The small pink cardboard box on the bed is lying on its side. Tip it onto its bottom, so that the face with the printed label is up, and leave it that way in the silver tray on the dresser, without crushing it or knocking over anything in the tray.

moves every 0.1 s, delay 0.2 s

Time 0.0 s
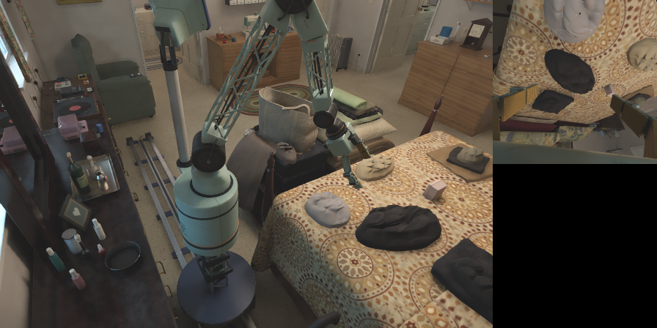C538 R636709501561578488543480588176e539534506

hold
R507502502502503500500
R517505505506507500493
R529510509510511500500
R537513512514515500495
R546515515517518500500
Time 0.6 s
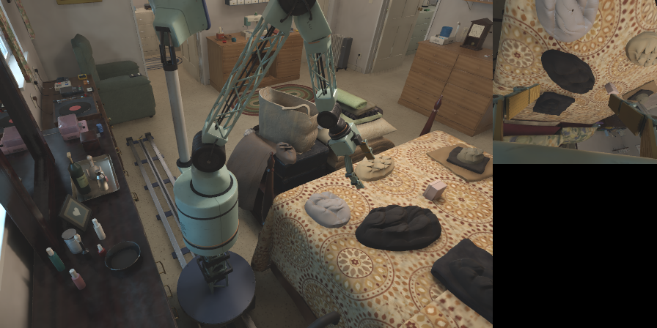C538 R643711503560579488551473582169e544536507

R553517517519521500494
R556517518521523499500
R557517518522523499495
R557516517522523499500
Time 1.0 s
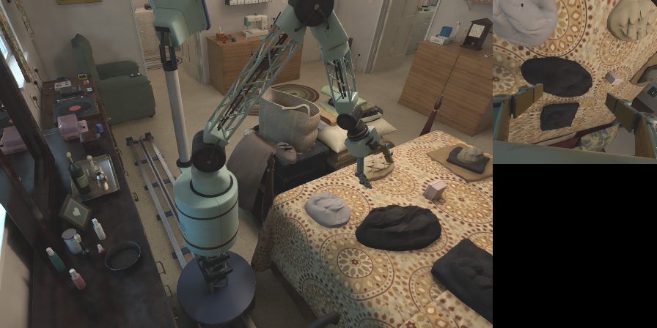C538 R664719511555583492574456551158e559546510

R557515517522522499494
R556513518521521499500
R555510518520520499500
R555508519520519499495
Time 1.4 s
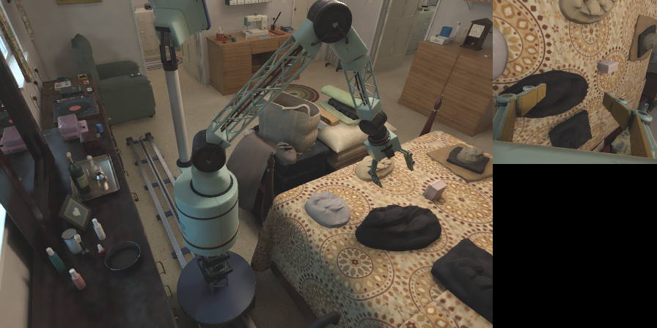C538 R687728518552585500585448507146e575559510

R554506518520518499500
R554504517519517499494
R558505518521518500500
R562509519523520501495
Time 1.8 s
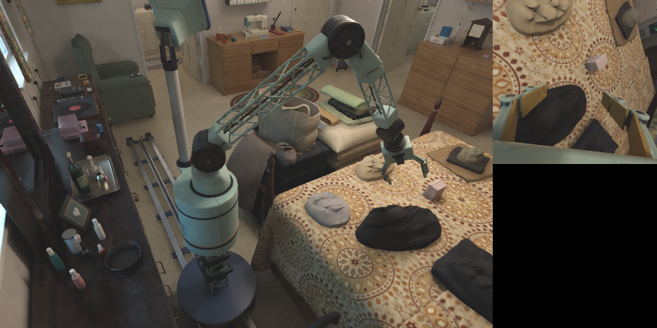C538 R704734524553585508583451472138e585569510

R564512519524520501500
R564512520526520500495
R559512517525519500500
R553512514523517500500
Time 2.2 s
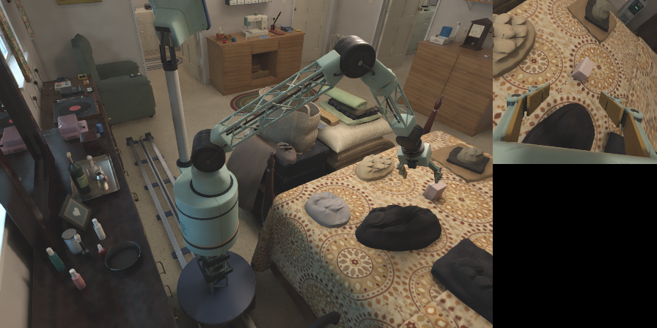C538 R731741534554582521568473432125e601590509

R543510512520514500500
R535508510516510499500
R522503506511506498500
R510500502505502497497
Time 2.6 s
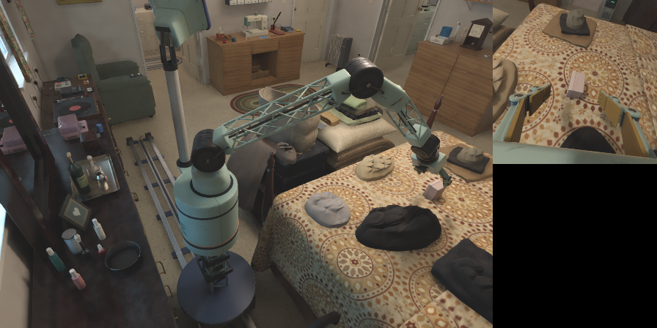C538 R747746539555578530553495415125e609603508

hold
hold
hold
hold
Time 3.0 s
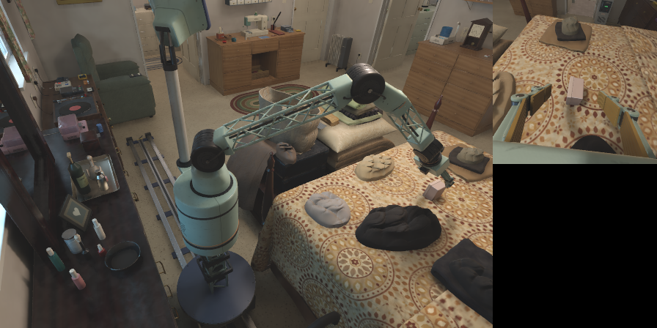C538 R751747540558574533550500413122e612608507

R501500500500500500500
hold
R500500500
R500500500
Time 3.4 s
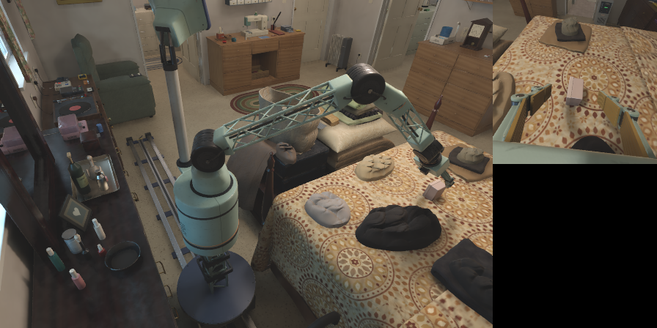C538 R752747540558574533550500413122e612608507

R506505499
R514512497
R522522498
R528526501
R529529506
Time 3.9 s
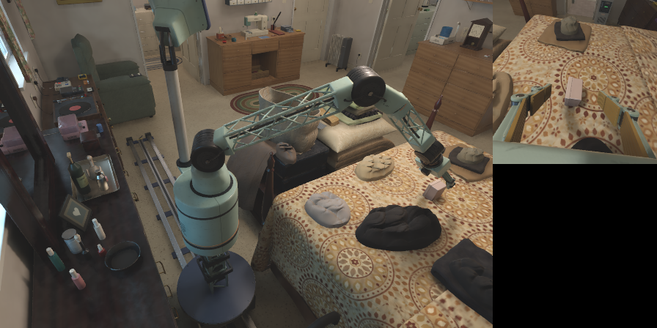C538 R755750540557575533550500413122e615616506

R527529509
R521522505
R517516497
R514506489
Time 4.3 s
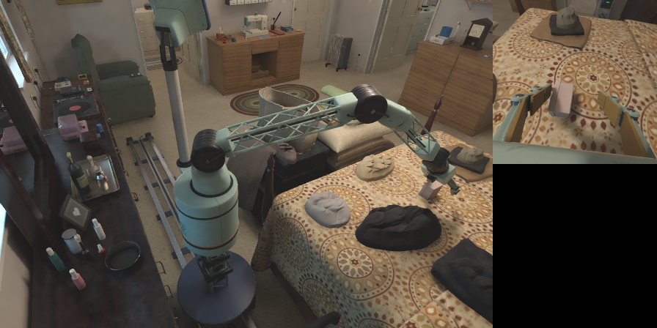C538 R766763542556576534551501414122e622634508

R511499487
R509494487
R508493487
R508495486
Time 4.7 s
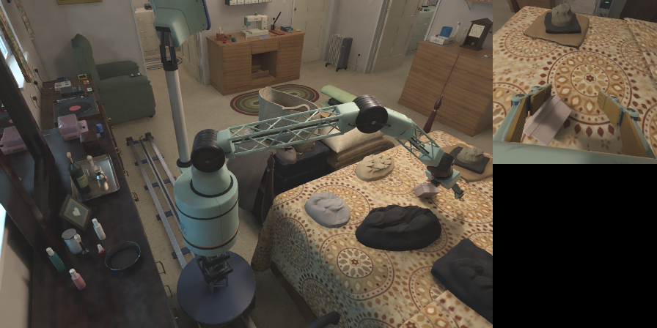C538 R771765538557575534550501414122e623639505

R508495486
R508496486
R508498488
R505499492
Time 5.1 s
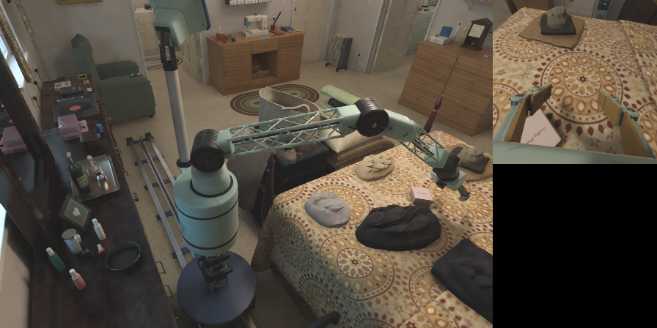C538 R775762532558575533550500413122e624641501

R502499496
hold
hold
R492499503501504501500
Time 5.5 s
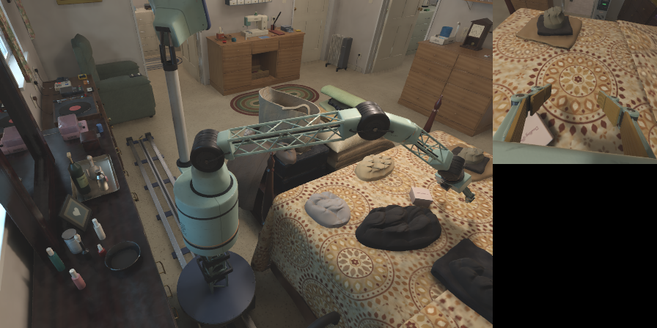C538 R777762529558574534550500414122e624642500

R482498506502509502500
R472496509502513502500
R466496511502516503503
R459496514501519504500
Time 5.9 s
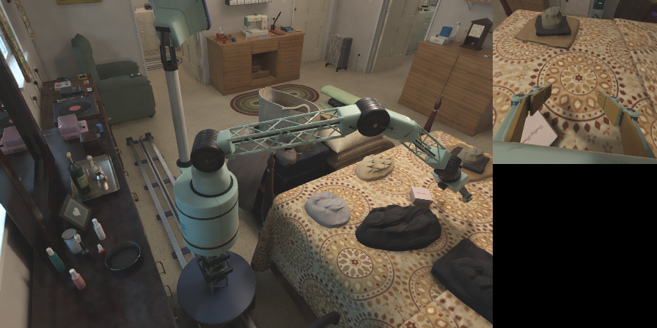C538 R773761530559574531545502411122e623637501

R452495516500521504500
R447496517498522503500
R443498515497522503500
R443500512496519501500
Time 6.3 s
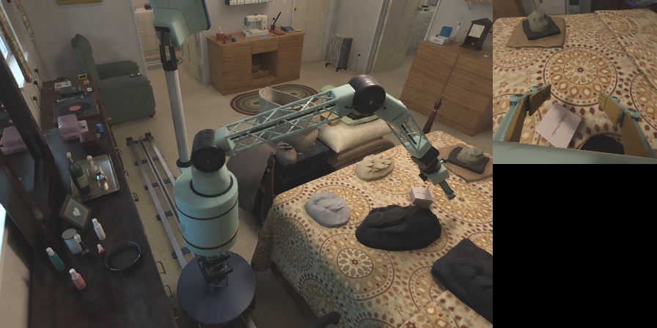C538 R758759535564575518519507402125e616618512

R448502509495517501500
R459502507495514501500
R468502505495512501500
R482501502
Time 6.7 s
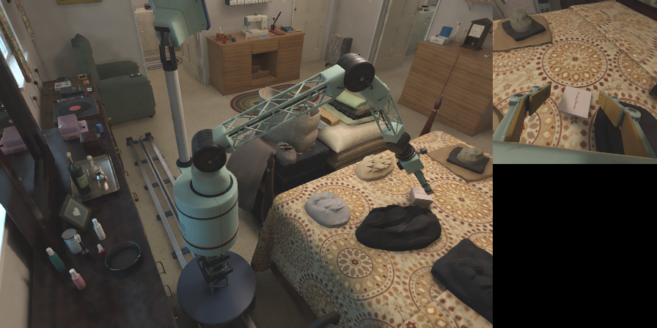C538 R736757541566575495488504401125e605602530

R493501501
hold
hold
hold
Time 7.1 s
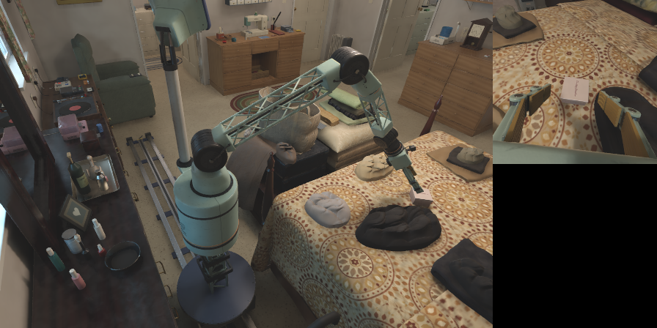C538 R730757542565575488481500402125e604601534

hold
R506507499500501500497
R512515497500501500493
R517524496
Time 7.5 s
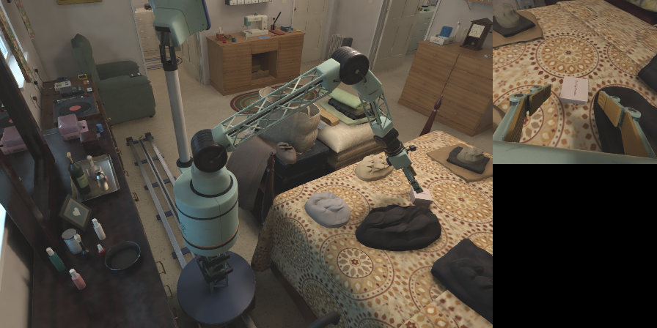C538 R729757542564575487481500402125e604601534

R518527495500499500490
R514529497
R509529499500500499500
R504523501
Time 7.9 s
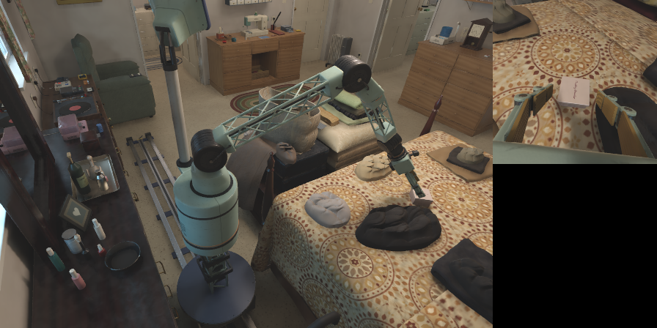C538 R736768540563576487480500402114e610614534

R502518501500499499477
R500509500
hold
hold
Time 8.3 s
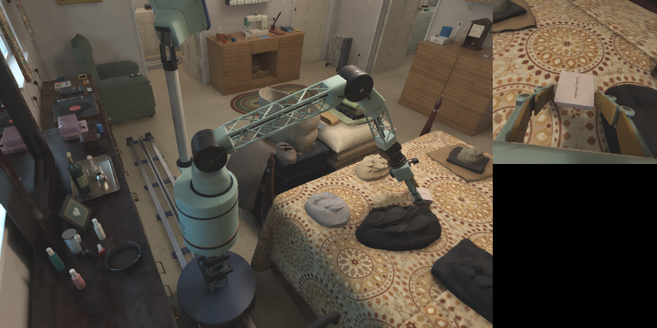C538 R738777540564576487480499402098e613620534

R500499500
R498492500
R495482500
R492471499
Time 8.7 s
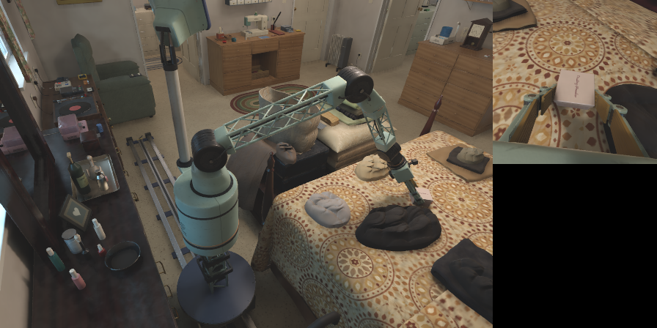C538 R738776540564576487480500402093e613619534

R489465498
R482457496499499502500
R474453493499496504500
R466454489499493506500
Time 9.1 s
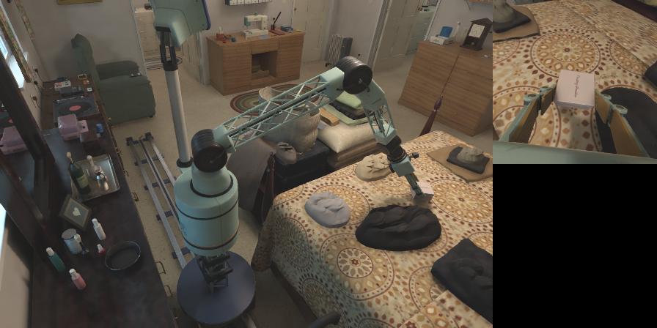C538 R733761539564576487481499402093e607605532

R459458485499491507500
R454463483499490507500
R450467481499488508500
R447472479500487508500
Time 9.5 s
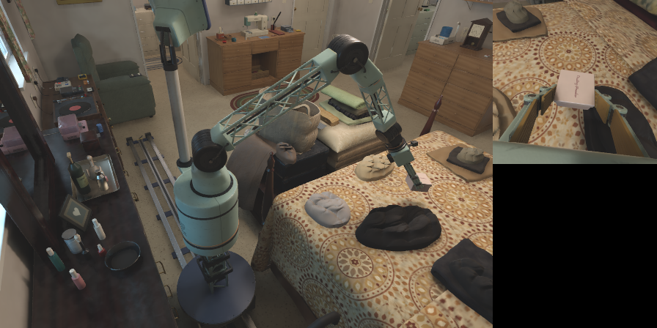C538 R717742534560580494495497400093e594582524

R447476479501487507500
R453485482501489506500
R461493486501491504500
R466498488501492504500
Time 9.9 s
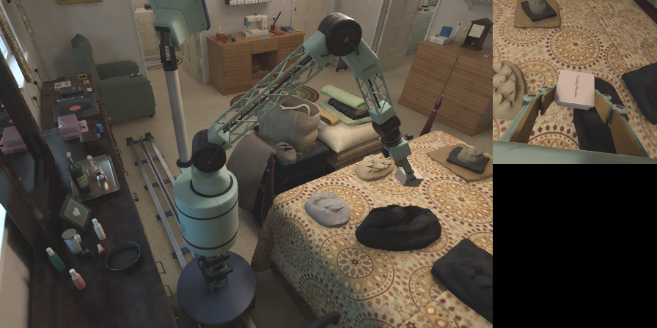C538 R698729526554584505514497401093e581565513

R465495487501492503500
R456490484501490502500
R447485481502488502500
R442482478503487501500
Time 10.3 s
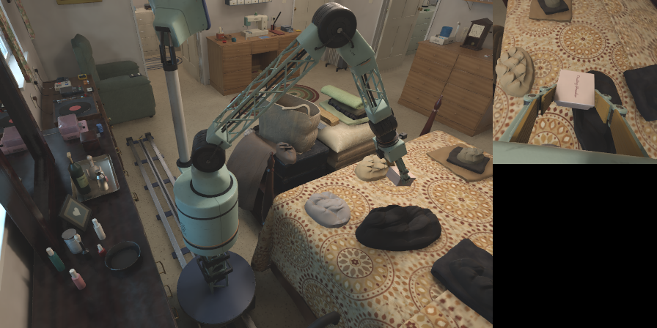C538 R684725520550586512527498404093e572556505

R442483478504487500500
R444483479504488500500
R444482480503488499500
R444482481503489498500
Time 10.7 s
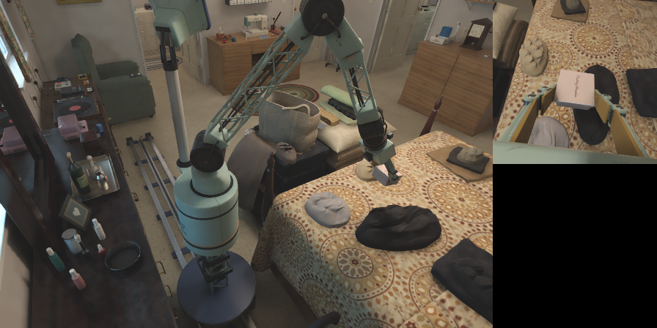C538 R660715510549584524544501410093e557544493

R446481480504490497500
R448481480504491497500
R453484482503493496500
R461486486502495496500
